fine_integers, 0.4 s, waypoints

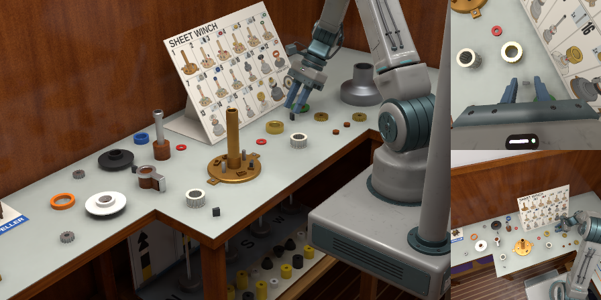R 493 -167 41, 17 47 -87, 94 -33 0, 33. Base. Camera -462 1132 806, 60 -64 -49, -74 -67 -4
49333,-16665,4116,-22635,-16077,-6104,3317,0,0,0

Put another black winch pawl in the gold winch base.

49287,-16565,2634,-22473,-16259,-6055,3317,0,0,-3
